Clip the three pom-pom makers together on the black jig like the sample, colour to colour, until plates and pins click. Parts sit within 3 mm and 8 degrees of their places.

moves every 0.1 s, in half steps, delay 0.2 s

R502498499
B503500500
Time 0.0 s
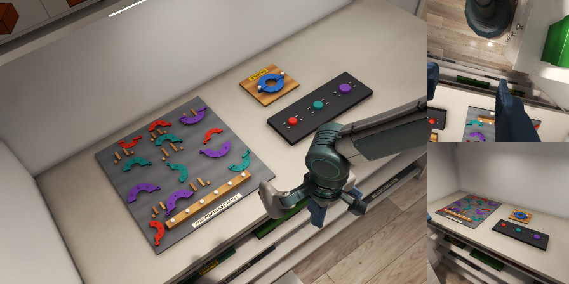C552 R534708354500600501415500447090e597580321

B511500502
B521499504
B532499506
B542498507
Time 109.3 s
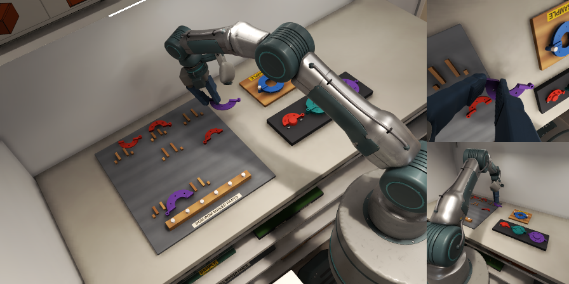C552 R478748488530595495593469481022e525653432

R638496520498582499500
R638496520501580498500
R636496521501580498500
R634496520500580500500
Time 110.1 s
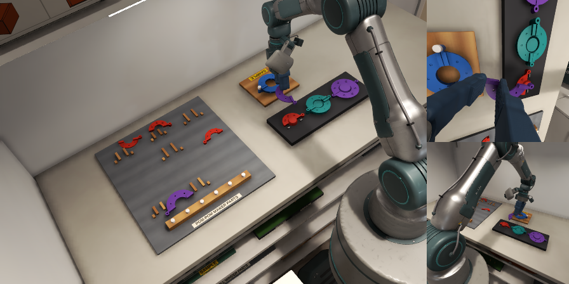C552 R535748497505595469517469407022e563635443

R633496522501580498500
R631496524501580498500
R621498521500574500500
R607502519500564500500
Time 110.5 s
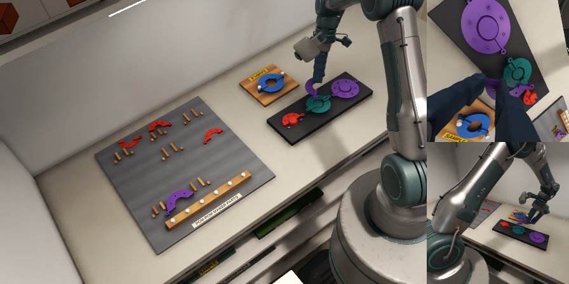C552 R564748503487595471462468413022e582631445

R575510514501546498500
R546518507501528498500
R518520501
R506516500501502498500
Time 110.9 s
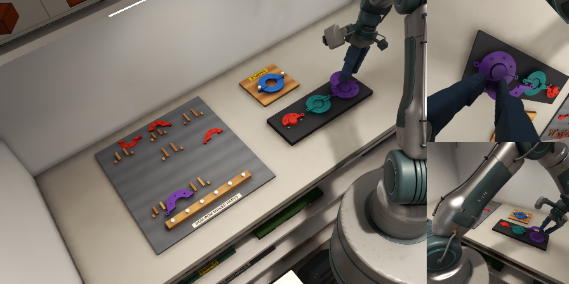C552 R586749507475595479427467440022e597630445

R501508498
hold
hold
hold
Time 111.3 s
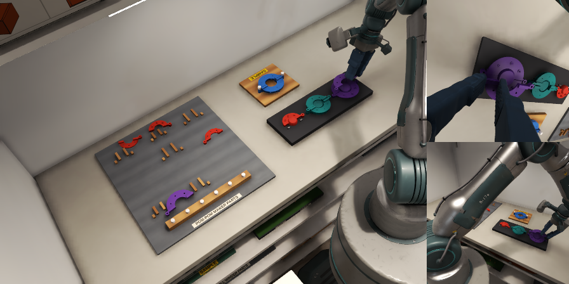C552 R589753508475595481423468444022e598632446

hold
R499498498
R495498496
hold
R497496497
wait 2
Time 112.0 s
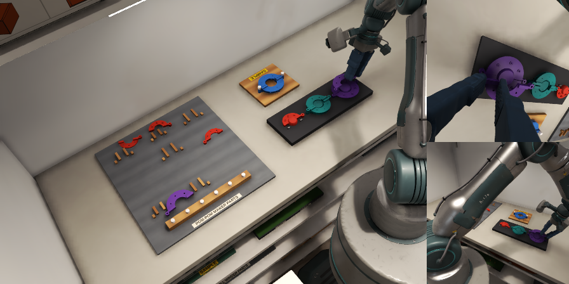C552 R588753507475595481423468444022e598632446

R499498498
R501504496500504500500
R501510496500506500500
R501512496
R501508496
R499504496
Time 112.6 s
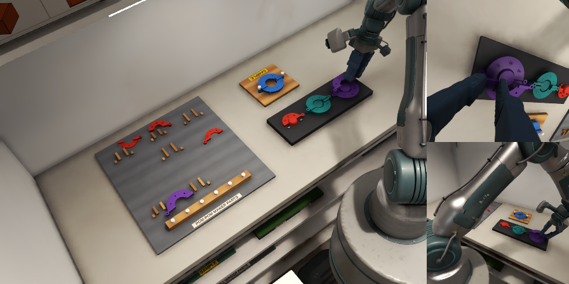C552 R588754507474595481422468446022e598632447

R499502498
R499502498
R501504498
R501504498
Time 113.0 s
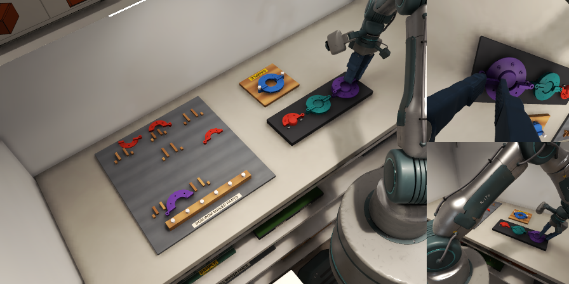C552 R588756507474595481422468446022e598633447

R501502498
hold
hold
R501498498
hold
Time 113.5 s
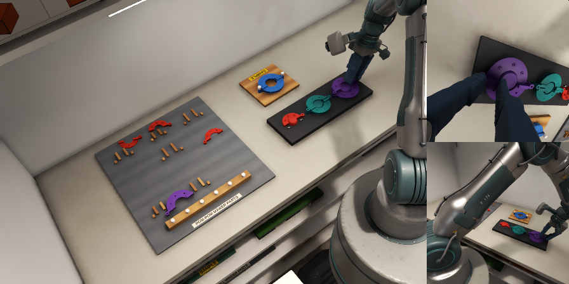C552 R588757507474595481422468446022e598633448

hold
R499496498500500500510
R499496498500500500503
R499496496502500499500
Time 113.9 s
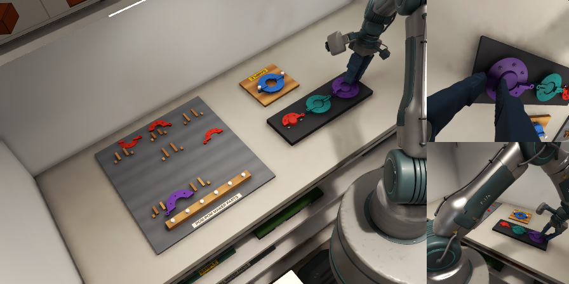C552 R588757507474595481422468446022e598633448

R499498496510500486500
R499498496518500474500
R495494496522500467500
R492494498522500467500
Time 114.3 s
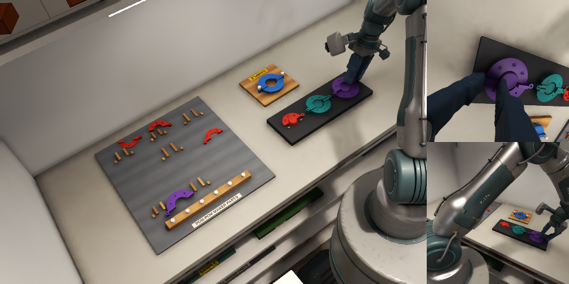C552 R588757507477596484421472445025e597632446

R480494503518500474500
R474496505513500485500
R474500503506500493500
R481502501
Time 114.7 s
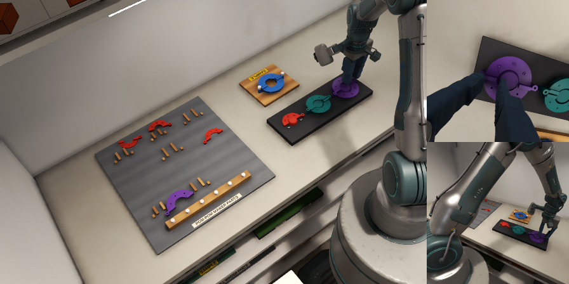C552 R586756507499600499418498443025e589626440

R490506499
R496510499
R499518498500500500500
R499528498
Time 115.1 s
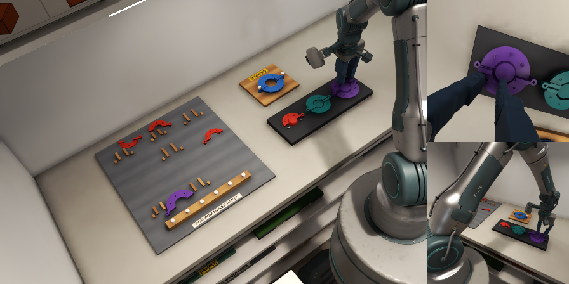C552 R582757508502600501418502443025e586626440

R499534498
R499540498
R499542498
R499540498
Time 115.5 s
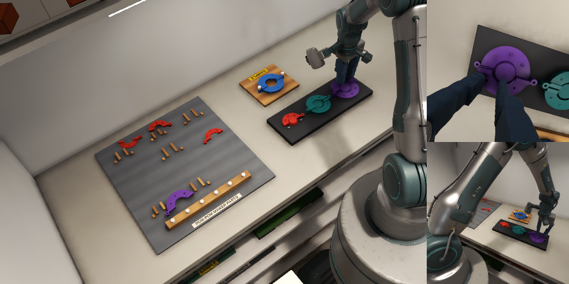C552 R582757508502600502418503443025e586626440

R499532498
R499522498
R499512498
R499506498
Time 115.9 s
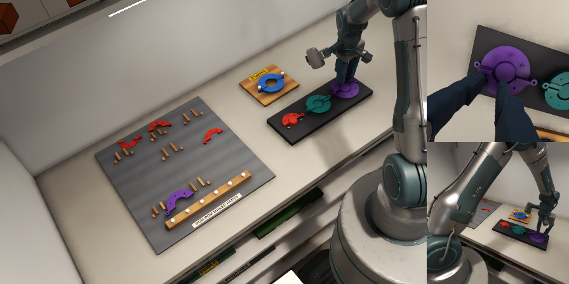C552 R582757508502600502418503443025e586626440

R499504498
hold
hold
R497500495
R497496495
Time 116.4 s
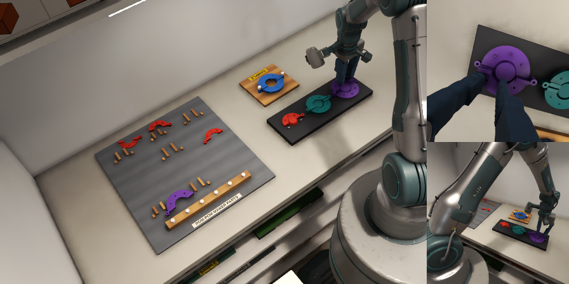C552 R582757509502600501418502443025e586626440

R497494495
R501490496
hold
R501498498
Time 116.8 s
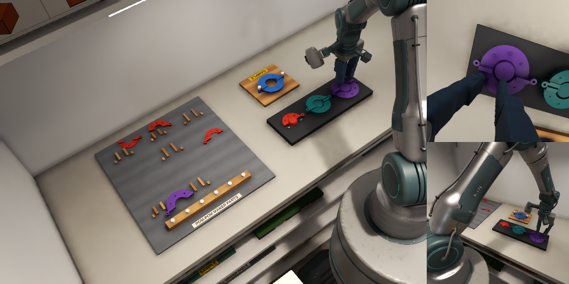C552 R581757508502600501418502443025e586625439

R501502498
R501504498
R501506498
R499512498
